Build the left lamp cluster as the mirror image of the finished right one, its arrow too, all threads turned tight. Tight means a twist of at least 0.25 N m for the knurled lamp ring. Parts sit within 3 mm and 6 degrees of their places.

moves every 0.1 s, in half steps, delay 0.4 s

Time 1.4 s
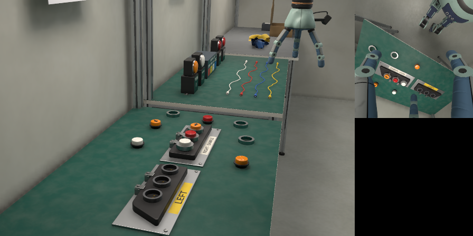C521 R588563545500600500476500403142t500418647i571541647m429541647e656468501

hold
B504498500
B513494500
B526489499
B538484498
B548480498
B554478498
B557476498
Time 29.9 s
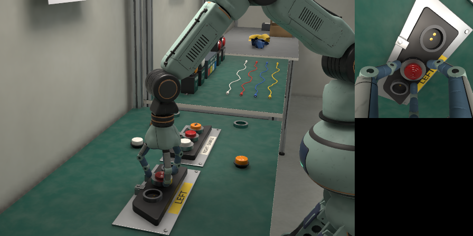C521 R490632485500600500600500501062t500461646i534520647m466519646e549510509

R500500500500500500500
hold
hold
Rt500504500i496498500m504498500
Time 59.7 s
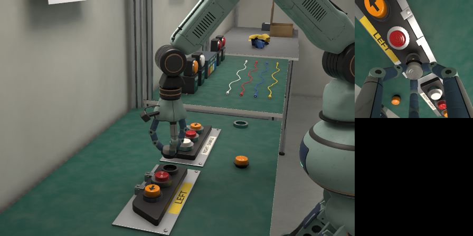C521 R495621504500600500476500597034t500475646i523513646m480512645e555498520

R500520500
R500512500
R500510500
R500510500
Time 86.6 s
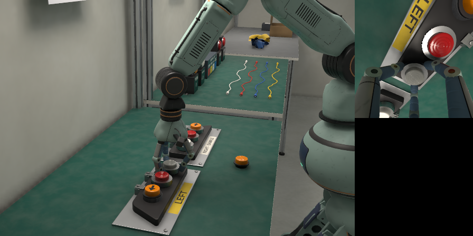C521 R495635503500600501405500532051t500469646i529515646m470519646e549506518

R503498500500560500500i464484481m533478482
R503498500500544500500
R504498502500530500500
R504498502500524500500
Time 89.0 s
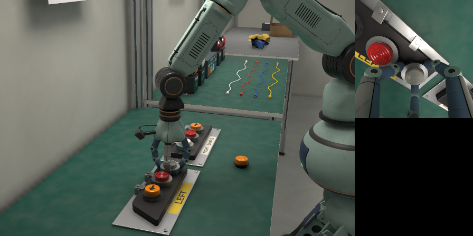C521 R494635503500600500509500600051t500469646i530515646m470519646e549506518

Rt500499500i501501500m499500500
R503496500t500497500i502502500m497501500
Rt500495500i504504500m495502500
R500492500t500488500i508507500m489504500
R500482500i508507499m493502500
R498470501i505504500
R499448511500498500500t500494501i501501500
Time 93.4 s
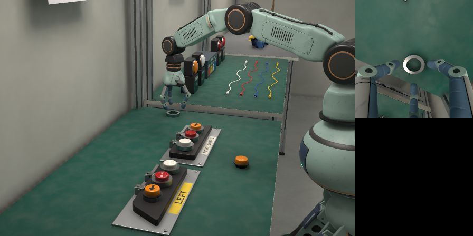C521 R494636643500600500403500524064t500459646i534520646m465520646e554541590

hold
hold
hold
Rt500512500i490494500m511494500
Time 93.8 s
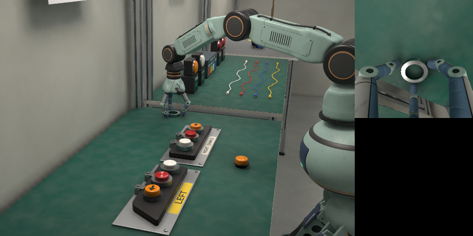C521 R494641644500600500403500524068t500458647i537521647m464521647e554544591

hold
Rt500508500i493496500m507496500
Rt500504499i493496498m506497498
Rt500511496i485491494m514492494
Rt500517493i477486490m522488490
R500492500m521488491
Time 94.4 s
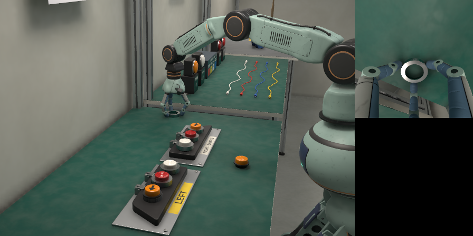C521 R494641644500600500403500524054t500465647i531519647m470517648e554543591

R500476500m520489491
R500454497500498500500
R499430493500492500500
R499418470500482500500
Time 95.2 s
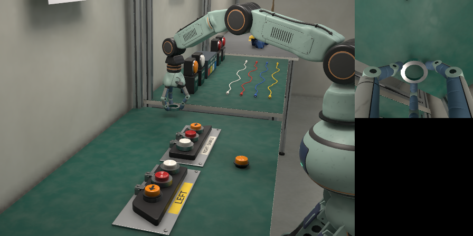C521 R494630642499600501402499519051t500466646i530518647m472516646e555532588

R495496373499422498500
R494498374499420498500
R492500375499420498500
R492500373500418500500
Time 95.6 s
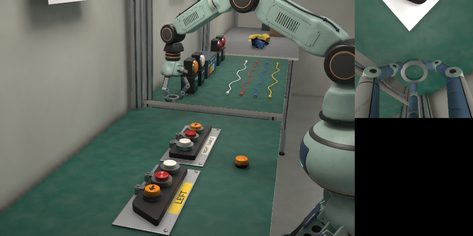C521 R492619617500600500403500477051t500466646i531518647m472516646e556514574

R492500373500418500500
R492498373499418498500
R492500373499418498500
R494500374497418500500t500516495i479486491m519490492
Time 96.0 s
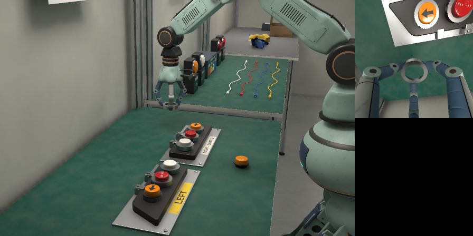C521 R491618590500600501433501425051t500466646i531518647m472516646e555505560

R494500374497420500500
R494500374499420498500
R492500373499418498500
R492500375497420500500
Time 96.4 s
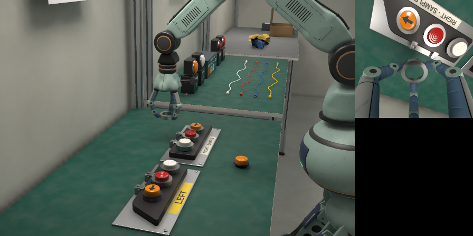C521 R490618562500600501489501401051t500466646i531518647m472516646e555500547

R492500373498418501500
R492500375498420501500
R494500374499418498500
R494500374499418498500
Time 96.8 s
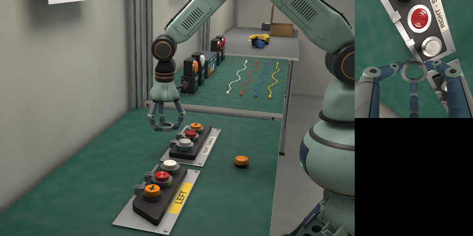C521 R488618538500600501542501409051t500466646i531517647m472516646e554499535

R492500373497418500500
R492500375498424501500
R494500374498428501500
R493500383499438498500
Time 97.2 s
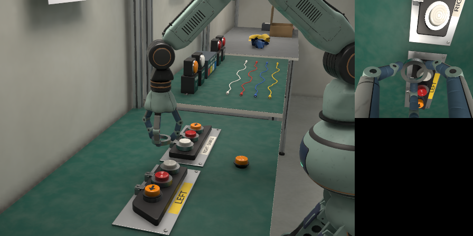C521 R487618511500600501587500450051t500466646i531517647m472516646e553501521

R494500400499452498500
R496500421498466501500
R497500446498478501500
R498500468498488501500
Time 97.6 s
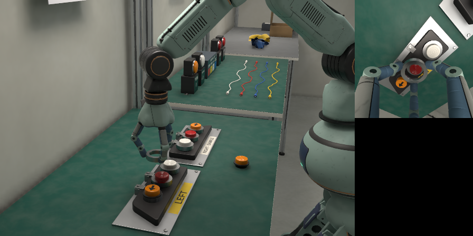C521 R485618480500600501600500509051t500466646i531517647m472516646e551507508

hold
R499500498
hold
hold
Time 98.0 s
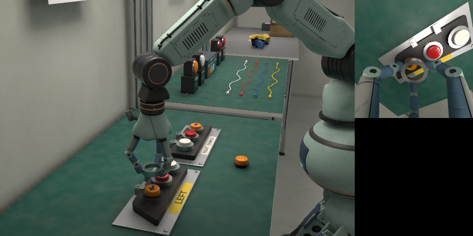C521 R485618468500600501596500527051t500466646i531517647m472516646e551511502

hold
R502510499
R500522497
R500534497502500499500i478486490m518489493
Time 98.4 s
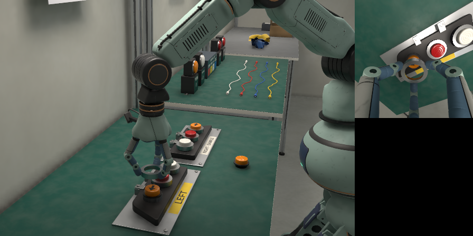C521 R485618467500600500596500528051t500466646i531517647m472516646e551511502

R500540497
R500542497501500502500
R499536498501500502500
R500524500
R500514500
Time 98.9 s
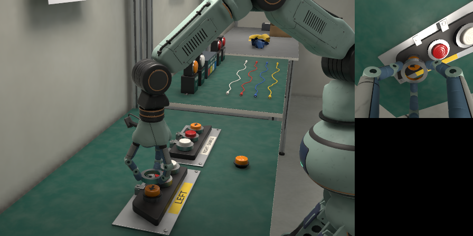C521 R485625467500600501596500527051t500466646i531517646m472516646e549514500

R501512502
R501512502
R500510500
R500506500
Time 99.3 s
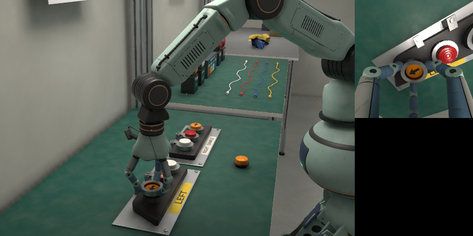C521 R485630466500600501596500528051t500466646i531517646m472516646e547518499

hold
Rm519489492
R499502498
hold
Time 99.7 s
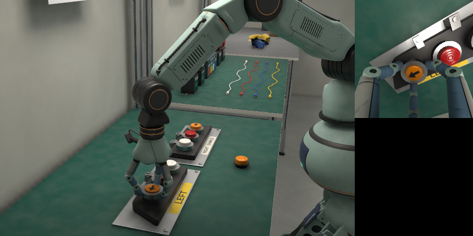C521 R485633466500600501596500528051t500466646i530517646m472516646e547519499

hold
R500502500500532500500
R498502501500566500500
R498502501502588499500
R500502500502602499500
R500502500500606500500
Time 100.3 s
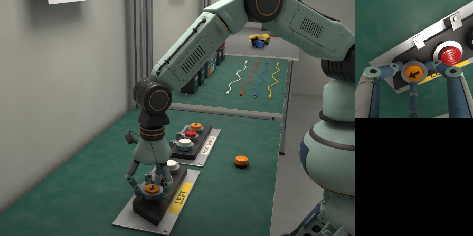C521 R485633466500600501599500512051t500466646i531517646m472516646e547519499

R500502500500608500500
R500502500502610499500
R500502500502610499500
R502502499500608500500
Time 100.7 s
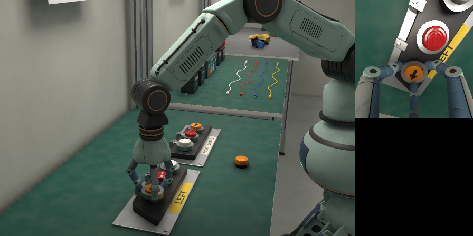C521 R485633466500600501581500441051t500466646i531516646m472516646e546519499

R503502500500608500500
R503502500500610500500
R502502499500610500500
R502502499499608498500
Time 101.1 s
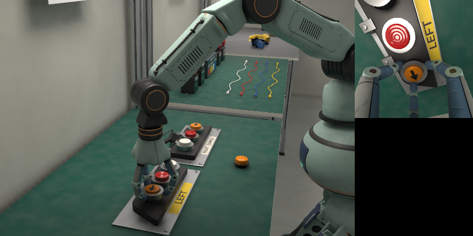C521 R485633467501600500513500401051t500466646i530516646m472515646e546519499

R503502497499610498500
R503502497500608500500
R502502496500608500500
R502502496500608500500
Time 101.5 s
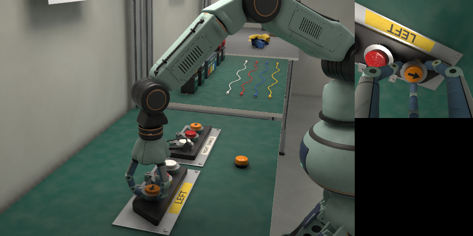C521 R485633467501600499445500417051t500466646i530516646m471515646e546519500

R502502496500608500500
R502502496498608501500
R502502496498608501500
R501502494500608500500
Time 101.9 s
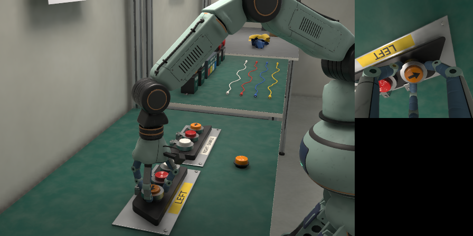C521 R485633467500600499400500493051t500466646i530517646m471515646e546519500

R499502496500608500500
R499502496498608501500
R499502496500606503500
R499502496501610502500
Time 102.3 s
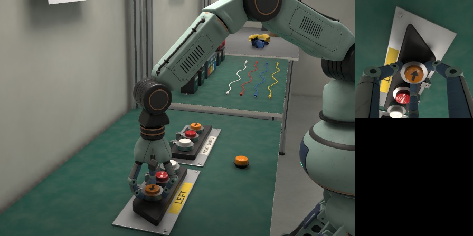C521 R485633467499600499426500567051t500466646i529517646m471516646e547518500

R499502496500608500500
R497502497500610500500
R497502497501606502500
R497502497501594502500
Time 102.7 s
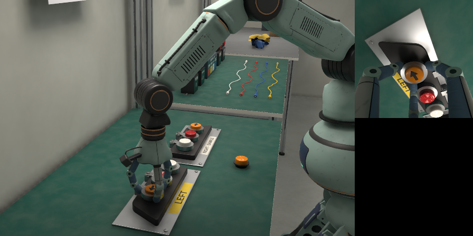C521 R485633467499600500497500600051t500466646i530517646m471516646e547518499

R499500498501578502500
R499500498500546500500
R499502498500516500500
hold
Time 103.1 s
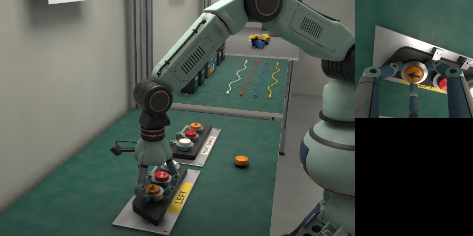C521 R485634467499600501565500576051t500467646i530517646m471516646e547519499

hold
hold
R499500498t500508497i489493496m510494497
R499498498500494500500t500499500i499500500m501500500
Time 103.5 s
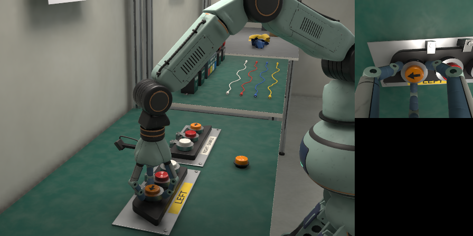C521 R485634466499600501575500567051t500467646i530517646m471516646e547519499

R500494500500468500500t500498500i502501500m498501500
R500490500500438500500t500496500i503501500m497502500
R502488499500412500500
R503492500500398497500
R503498500500394497500t500499500m498501500
R500500500499390498500t500499500m498501500
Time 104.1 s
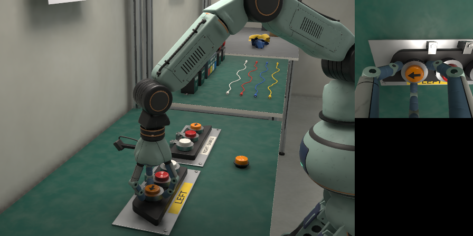C521 R485632466499600501557500582057t500464646i532519646m469518646e547518499

R500500500499390498500
R498500501499392498500t500499501
R500500500500390500500
R500500500498390501500
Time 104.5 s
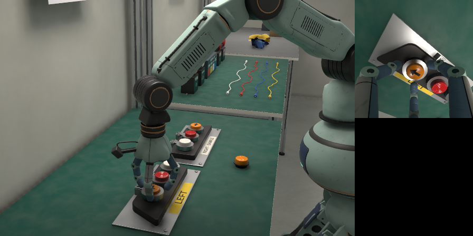C521 R486631466500600500493499600060t500462646i534519646m468519646e547517499

R500500500499392498500
R500500500500390500500
R500500500500390500500
R500500500500392500500
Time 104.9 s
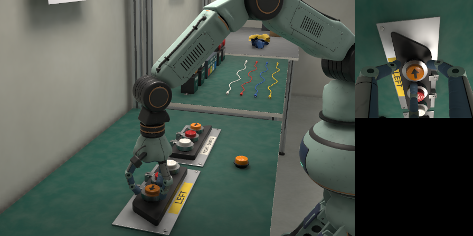C521 R485631466500600500422500563062t500461647i534519646m466519646e547517500

R500500500499390498500
R500500500499392498500
R500500500500390500500
R500500500500390500500
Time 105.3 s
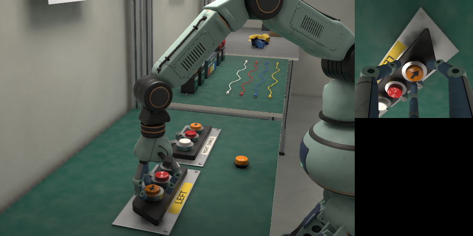C521 R485631466500600500403500476062t500461647i534519646m466519646e547517500

R500500500500390500500
R500500500500392500500
R500500500500392500500
R500500500500392500500
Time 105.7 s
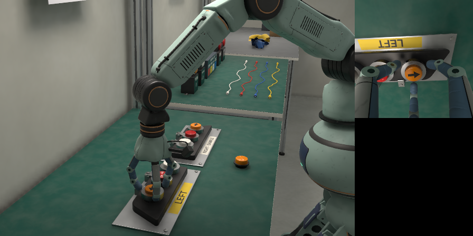C521 R485631466500600500442500419062t500461647i534519646m466519646e547517500

R500500500500392500500
R500500500500392500500
R500500500500390500500
R500500500500390500500
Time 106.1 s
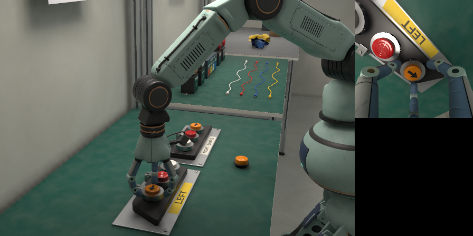C521 R485631466500600500519500402062t500461647i534519646m466519646e547517500

R500500500499390498500
R500502500499392498500
R500504500500406500500
R500506500500422500500
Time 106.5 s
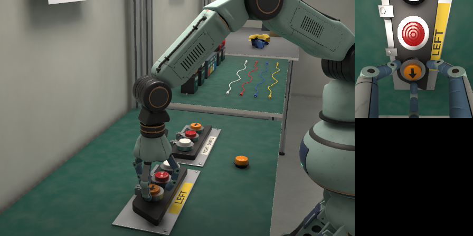C521 R485631466500600500584500446062t500461647i534519646m466519646e547517499

R500508500500454500500
R501506502
R501504502
hold
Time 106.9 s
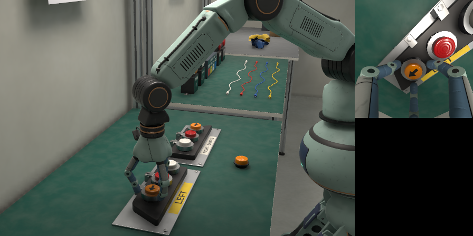C521 R485632466500600500598500518062t500461647i534519646m466519646e547518499

R499500498
hold
Rt500505500i496498501m504498501
hold
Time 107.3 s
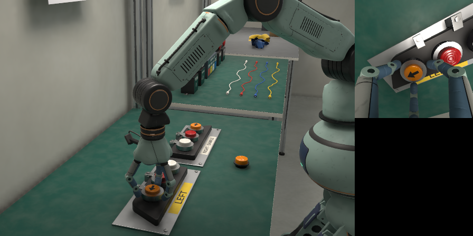C521 R486633467500600501595500531062t500461647i534519646m466519646e547518499

Rt500506499m504498500
Rt500500499i500500499m505497500
Rt500505498i495497498m505497498
Rt500510497i488493496m511494496
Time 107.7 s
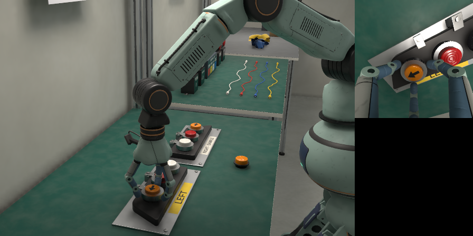C521 R485633466500600500595500530059t500463647i533519647m468519647e547519499

Rt500516496i481489494m516491494
Rt500517496i481489494m516491494
R500500500500504500500
R500500500500532500500i482488494
R503500500500562500500t500515495
R503500500500586500500
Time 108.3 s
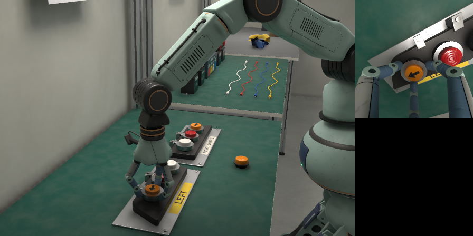C521 R485633466500600501595500530052t500465646i530518646m473516646e547519499

R501500502500602500500
R501500502500608500500
R503500500500610500500
R503500500500610500500
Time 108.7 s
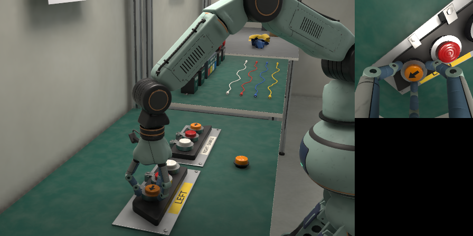C521 R485633466500600500600500490052t500464647i530517646m473516646e547518499

R503500500502608499500i484490494m516491494
R504500502502608499500
R504500502500610500500
R506500501500612500500
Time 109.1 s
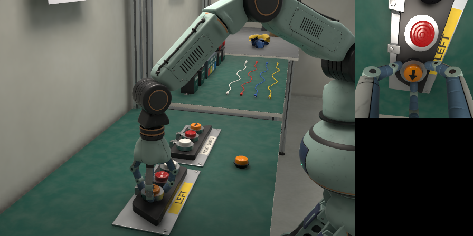C521 R485633466500600500569500428052t500464647i529517646m472515646e547518499

R506500501502610499500i485488494m518491493
R504500499502610499500
R504500499500608500500
R506500498500610500500
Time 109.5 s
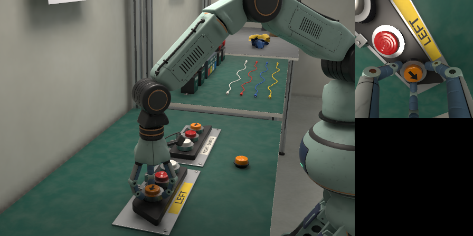C521 R485633466500600500495500400052t500465646i529518646m471516646e547518500

R506500498500610500500
R506502498500610500500
R505500496500610500500
R505500496499610498500t500514496i485486494m517489493
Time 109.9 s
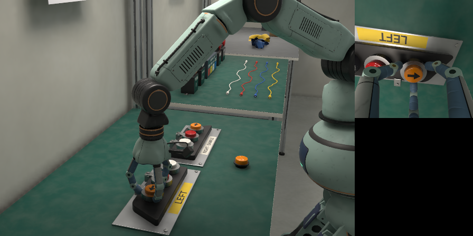C521 R485633467500600500424500435052t500465646i529518646m471516646e547519500

R505500496499612498500
R505500496500612500500
R503502495502610499500
R502502496500610500500
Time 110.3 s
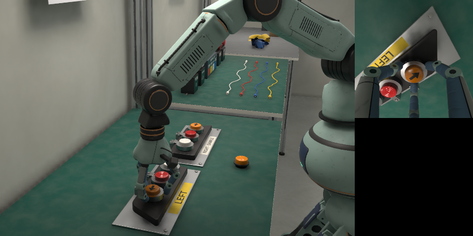C521 R485633467499600500400499510052t500466646i529518646m471517646e547518500

R502500496500610500500i484486493m517487493
R502500496500608500500
R502502496500610500500
R500500497500610500500
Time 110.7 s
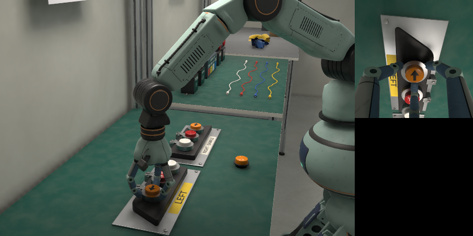C521 R485633467500600500439500580052t500467646i530518647m472518646e547518499

R500500497500606500500
R500502497500596500500i481488493m515487494
R500502497500580500500
R500500497500546500500
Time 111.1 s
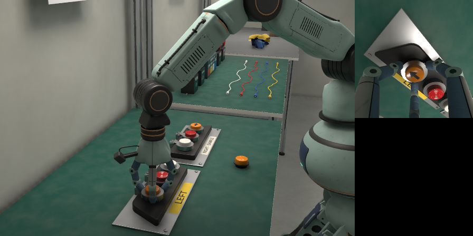C521 R485634467499600500517500599052t500466646i531517647m473517646e547518499

hold
R500500500
hold
Rt500511497i485491495m511490495
